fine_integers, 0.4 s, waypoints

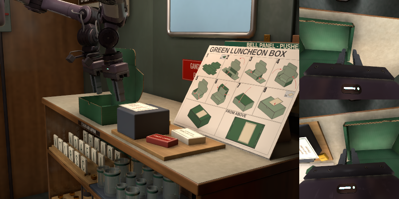R 490 -101 939, 17 -4 -98, 1 100 -3, 14. L 492 99 938, 16 4 -99, 0 100 4, 22. Base. Camera -71 -1217 1161, 51 84 -18, 85 -52 0
49026,-10082,93856,74,29692,-523,1356,49209,9948,93763,57,29768,638,2190,0,0,0

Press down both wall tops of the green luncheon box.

48763,-10020,91618,66,29658,-520,28,48924,9847,91557,56,29734,631,0,1,12,-3
